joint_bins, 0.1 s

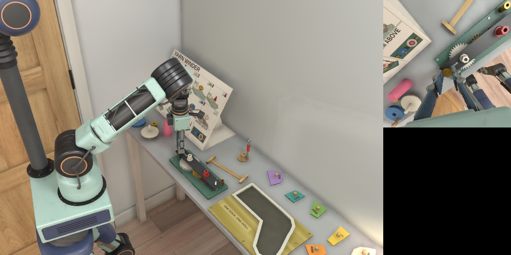R joints 8 54 50 107 125 -48 81, 446 232 72, -1 0 -100, -17 -99 0, 25. Torso joints 383. Base. Camera 23 -921 1176, 29 72 -63, 93 -38 0

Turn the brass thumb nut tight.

124 125 122 127 135 131 165 34 128 128 128 128
